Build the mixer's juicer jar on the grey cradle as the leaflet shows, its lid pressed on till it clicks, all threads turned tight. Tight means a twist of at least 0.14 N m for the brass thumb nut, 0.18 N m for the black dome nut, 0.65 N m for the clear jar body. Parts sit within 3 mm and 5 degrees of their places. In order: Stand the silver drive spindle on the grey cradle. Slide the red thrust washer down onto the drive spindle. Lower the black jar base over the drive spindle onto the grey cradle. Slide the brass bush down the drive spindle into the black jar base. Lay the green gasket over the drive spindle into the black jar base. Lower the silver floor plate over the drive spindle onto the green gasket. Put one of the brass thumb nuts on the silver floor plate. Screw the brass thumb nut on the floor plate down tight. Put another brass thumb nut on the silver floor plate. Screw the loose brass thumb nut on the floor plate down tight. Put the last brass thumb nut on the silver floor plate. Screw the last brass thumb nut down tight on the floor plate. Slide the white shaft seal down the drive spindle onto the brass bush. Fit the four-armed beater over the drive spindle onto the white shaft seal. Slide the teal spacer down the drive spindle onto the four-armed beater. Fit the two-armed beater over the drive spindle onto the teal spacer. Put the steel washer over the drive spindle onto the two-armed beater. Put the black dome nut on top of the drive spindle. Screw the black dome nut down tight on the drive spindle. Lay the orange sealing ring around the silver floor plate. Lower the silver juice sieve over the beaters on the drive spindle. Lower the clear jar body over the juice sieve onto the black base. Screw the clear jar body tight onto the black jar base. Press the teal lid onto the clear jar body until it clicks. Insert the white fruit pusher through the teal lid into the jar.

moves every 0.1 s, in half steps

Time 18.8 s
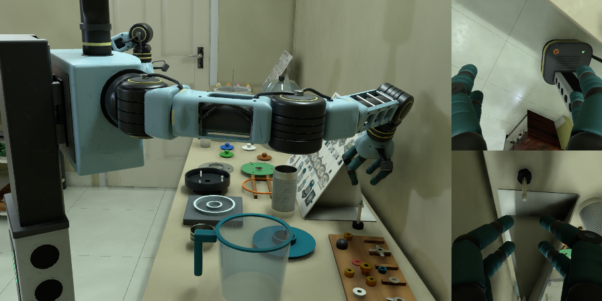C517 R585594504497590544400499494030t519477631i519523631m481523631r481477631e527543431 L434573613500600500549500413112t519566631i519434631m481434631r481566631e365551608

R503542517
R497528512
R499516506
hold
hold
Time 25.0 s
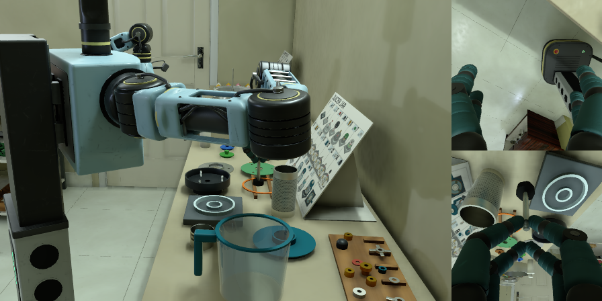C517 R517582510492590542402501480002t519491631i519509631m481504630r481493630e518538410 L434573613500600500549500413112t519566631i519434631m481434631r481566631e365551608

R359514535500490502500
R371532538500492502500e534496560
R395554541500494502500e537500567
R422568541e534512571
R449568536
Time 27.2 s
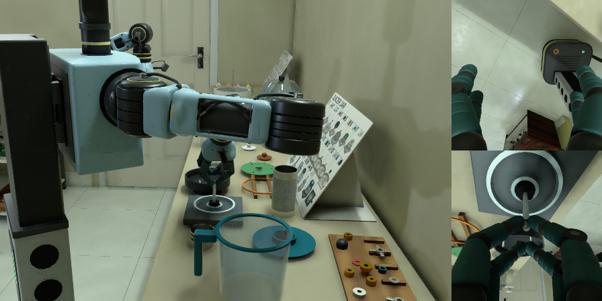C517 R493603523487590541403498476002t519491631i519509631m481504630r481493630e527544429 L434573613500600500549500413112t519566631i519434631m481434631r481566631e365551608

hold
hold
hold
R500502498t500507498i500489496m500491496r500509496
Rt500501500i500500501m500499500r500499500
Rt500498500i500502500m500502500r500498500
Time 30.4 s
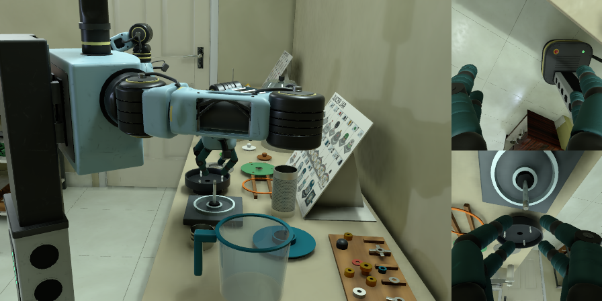C517 R493595522487590541403498476038t519472634i519527633m481527633r481473633e527541428 L434573613500600500549500413112t519566631i519434631m481434631r481566631e365551608

Rt500464498i500538498m500537498r500461498
Rt500474496i500529496m500528496
hold
Ri500507498m500508498
Rr500497499
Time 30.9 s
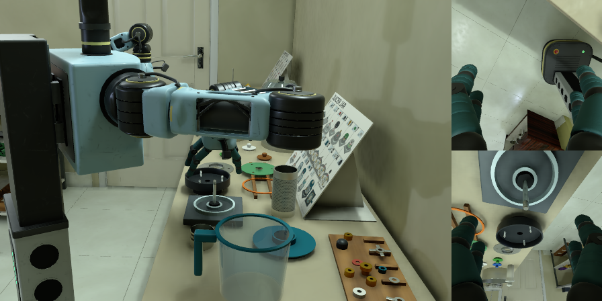C517 R493595522487590541403498476112t519434631i519565631m481564631r481435631e527541428 L434573613500600500549500413112t519566631i519434631m481434631r481566631e365551608

R500500498t500506500i500495500m500494500r500505500
R518500492498498500500t500512500i500488500m500488500r500512500
R538500484496498499500i500488500m500488500
R563502464492498498500t500510499i500489499m500489499r500511499e484492458 Le500498500
R580502443488498497500t500510500i500489500m500489500r500511500
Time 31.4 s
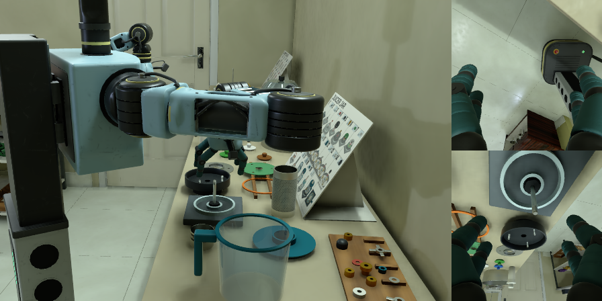C517 R498595520487591539403497475090t519447631i519553631m481553631r481447631e526540425 L434573613500600500549500413112t519566631i519434631m481434631r481566631e365551608

R594504424485498495500t500511496i500489496m500488495r500511496
R599504409483496494500t500512490i500488490m500488489r500512490
R604506404481496494500t500516484i500485485m500483483r500515485
R609506403481496492500t500514484i500485484m500486484r500515484
R612506405479496491500t500511488i500488487m500489488r500512487
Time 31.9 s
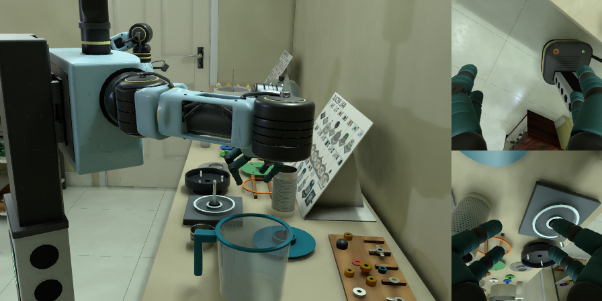C517 R518597503490595529404498473048t519469616i519533618m481532617r481467618e519540411 L434573613500600500549500413112t519566631i519434631m481434631r481566631e365551608

R614506406479496491500t500509493i500491491m500491492r500509491
R616504408479496491500t500509497i500492495m500492496r500508495
R616504408479496491500t500503498i500492497m500495498r500508497
R616504408479496491500t500504499i500497499m500496499r500502499
R616506408479496491500t500501499i500499499m500499499r500501499
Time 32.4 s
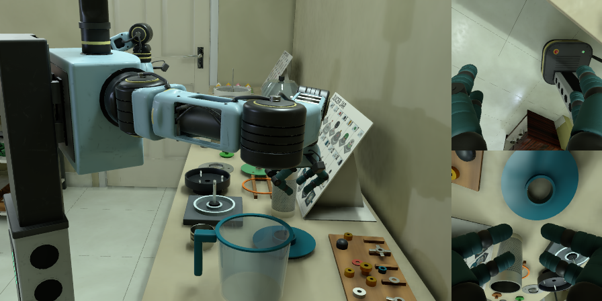C517 R542598485494598516405499470026t519479609i519521609m481522609r481479609e515540406 L434573613500600500549500413112t519566631i519434631m481434631r481566631e365551608

R616508408481496492500t500504499i500497498m500496498r500503498
R613516410481496492500t500501500i500499500m500499500r500501500e508496510 Le500498502
R603534418481496492500t500502499i500496498m500496498r500504498 Le503508503
R591554429484498490500t500500501i500499501m500499501r500501501
R569574447488498491500
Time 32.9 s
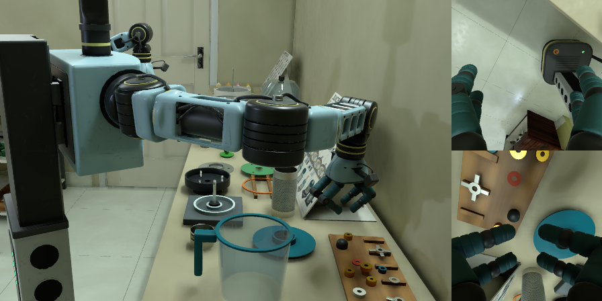C517 R564603468497600504405499468021t519482608i519519608m481518608r481481608e516540408 L434573612500600500549500413112t519566631i519434631m481434631r481566631e365552608

R547588463491500494500m500501501
R525584479
R510570490
R503552497
R498534498
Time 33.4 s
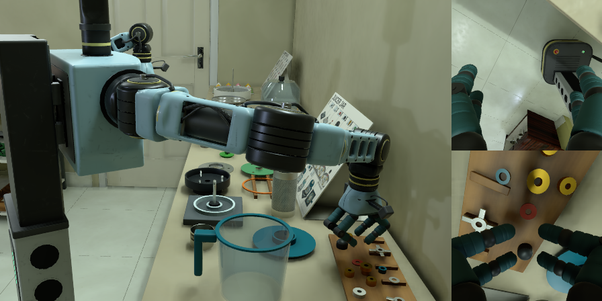C517 R571618463499600500405499468021t519481609i519519609m481519609r481481609e518544411 L434573612500600500549500413112t519566631i519434631m481434631r481566631e365552608

R498518500
R498508500
hold
hold
hold
R497512497
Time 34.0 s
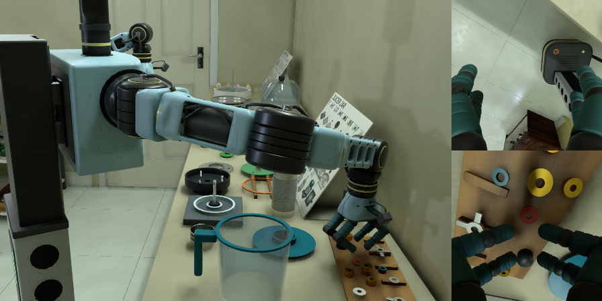C517 R571621463500600500405500468021t519481609i519519609m481519609r481481609e518545411 L434573612500600500549500413112t519566631i519434631m481434631r481566631e365552608

R495524495
R495534495
R497534495
R497528497
R498520498
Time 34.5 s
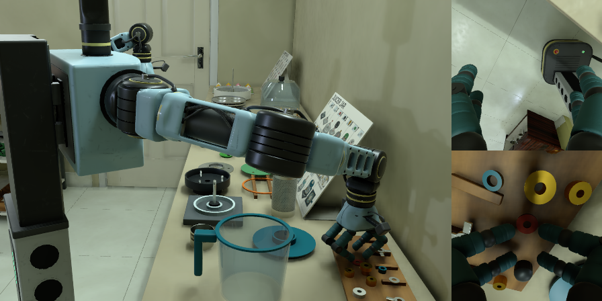C517 R570626462500600500405500468021t519481609i519519609m481519609r481481609e518546411 L434573612500600500549500413112t519566631i519434631m481434631r481566631e365552608

R498512500
R498506500
hold
Rt500499500
Rt500505500i500495500m500495500r500505500
hold
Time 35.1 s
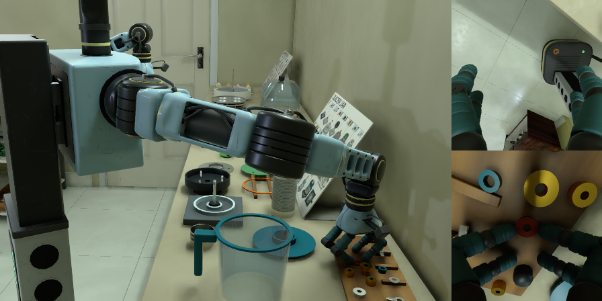C517 R570628462500600500405500468020t519482609i519518609m481519609r481482609e519547412 L434573612500600500549500413112t519566631i519434631m481434631r481566631e365552608

Rt500505500i500495500m500495500r500505500
Rt500505500i500495500m500495500r500505500
Rt500505500i500500501m500495500r500505500
Rt500500499i500500499m500495500r500505500
Rt500499499i500500499m500495500r500505500
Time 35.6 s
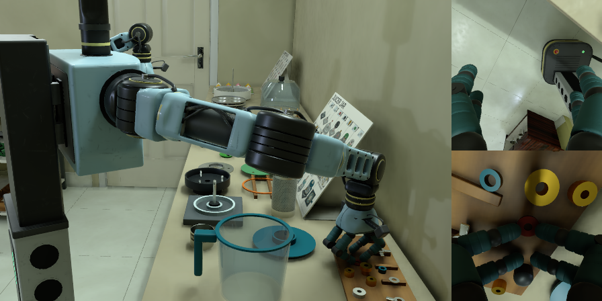C517 R570628462500600500405500467013t519487610i519516610m481511609r481489609e519547412 L434573613500600500549500413112t519566631i519434631m481434631r481566631e365552608

Rm500495500r500505500
Rm500495500r500505500
Rt500501500i500499500m500499499r500501499
Rt500503499i500496498m500498497r500502497
Ri500495498m500497497r500503497
R498498498
R498490498
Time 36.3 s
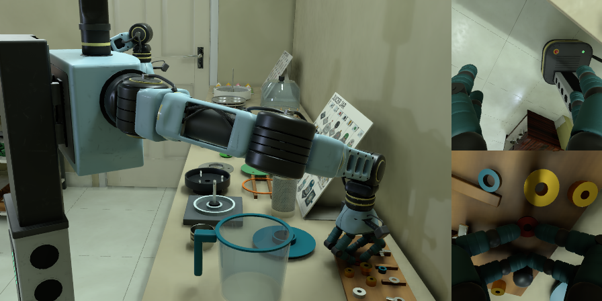C517 R570628462500600500405500468013t519486609i519515609m481506608r481494608e519547412 L434573613500600500549500413112t519566631i519434631m481434631r481566631e365552608

R498482498
R498472500t500503498
R498468500
R498470500
R498478500
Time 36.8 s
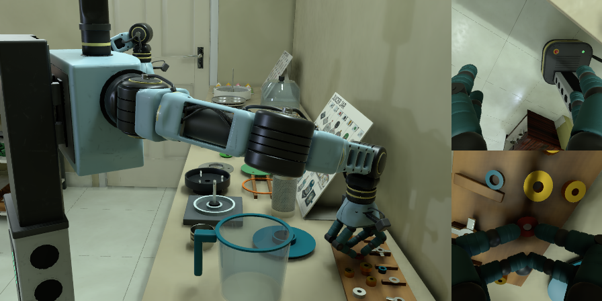C517 R570623462500600500405500468013t519486609i519515609m481506608r481494608e518545411 L434573612500600500549500413112t519566631i519434631m481434631r481566631e365552608

hold
R498494498
hold
hold
hold
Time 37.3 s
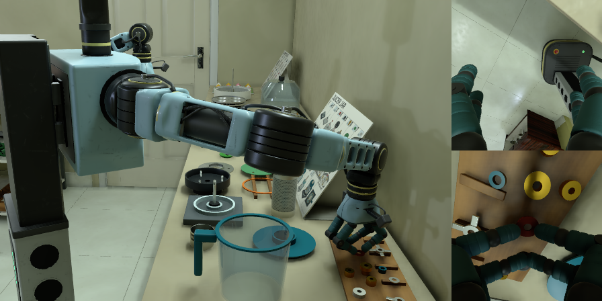C517 R570622462500600500405500468013t519486609i519515609m481506608r481494608e518545410 L434573612500600500549500413112t519566631i519434631m481434631r481566631e365552608

R498482500
R496462501
R491434506
R481416514
R461412530498498500500
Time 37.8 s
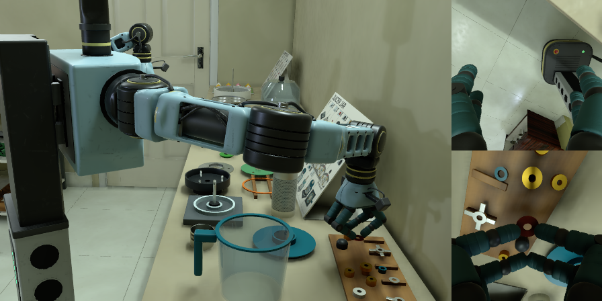C517 R568611463500600500405500468013t519486609i519515609m481506608r481494608e517543409 L434573612500600500549500413112t519566631i519434631m481434631r481566631e365552608

R441422545
R419442562e499480504
R402464575498500502500
R392480583
R385490586497500503500
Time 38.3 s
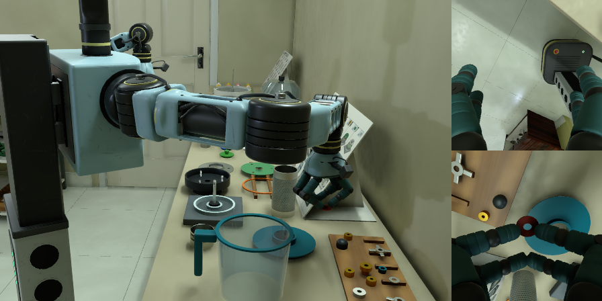C517 R551602477501600499406500467013t519486609i519515609m481506608r481494608e517540409 L434573612500600500549500413112t519566631i519434631m481434631r481566631e365552608

R385494588
R385496588
R385496588498500502500
R383496588e537492575
R383496588e537488586
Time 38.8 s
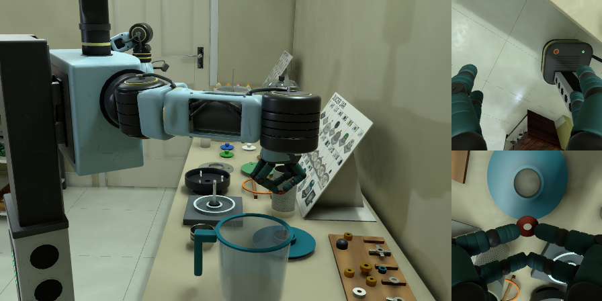C517 R529601495501600497406500467013t519486609i519515609m481506608r481494608e523539419 L434573613500600500549500413112t519566631i519434631m481434631r481566631e365552608

R385494588500500502500
R386496586499500504500
R386496586
R386496584499500504500
R390496583500500502500
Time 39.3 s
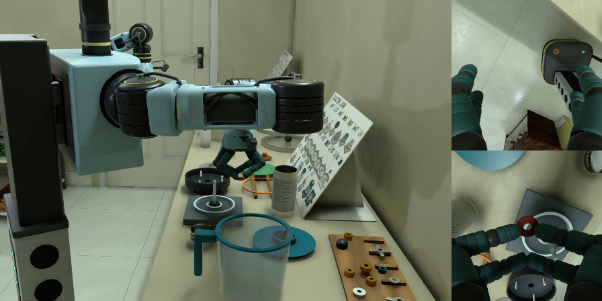C517 R507600513500600495406498467013t519486609i519515609m481506608r481494608e529537440 L434573613500600500549500413112t519566631i519434631m481434631r481566631e365552608

R401498573500500502500
R418502560500500502500
R440512542
R462520527
R479524512
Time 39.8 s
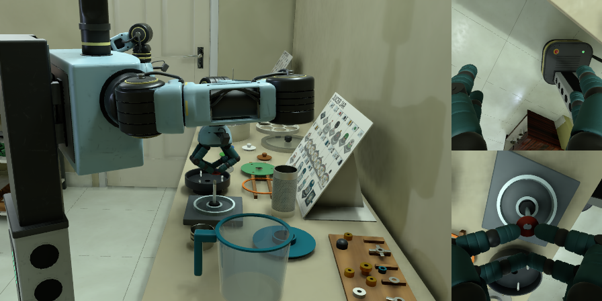C517 R493602523499600494406498467013t519486609i519515609m481506608r481494608e529538459 L434573613500600500549500413112t519566631i519434631m481434631r481566631e365552608

R491522504
R496514499t500503499i500495496
hold
hold
hold
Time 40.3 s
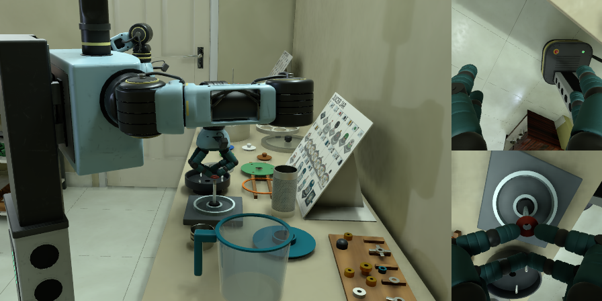C517 R492604524499600494406497467013t519486610i519515609m481506608r481494608e529540460 L434573613500600500549500413112t519566631i519434631m481434631r481566631e365552608

hold
hold
R501500496
hold
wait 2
R499504496500500498500e500492502
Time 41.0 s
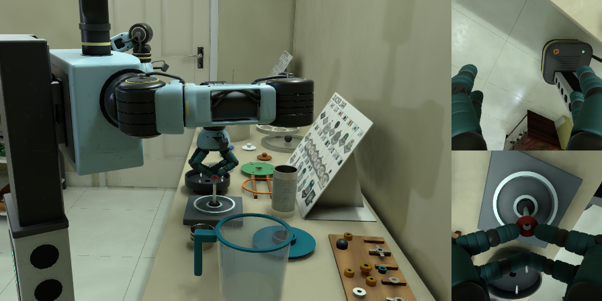C517 R493604523499600495406497467013t519486610i519515609m481506608r481494608e529540459 L434573613500600500549500413112t519566631i519434631m481434631r481566631e365552608

R499508496501500494500
R498512498
R498514498
hold
hold
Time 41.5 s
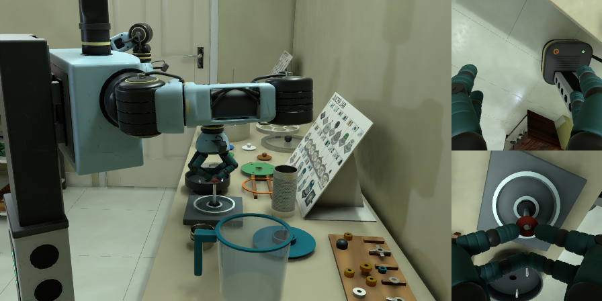C517 R492606523501600495406500467013t519486610i519515609m481506608r481494608e529539460 L434573613500600500549500413112t519566631i519434631m481434631r481566631e365552608

hold
hold
R498514498
R500530498i500496498
R500548498
R501558496
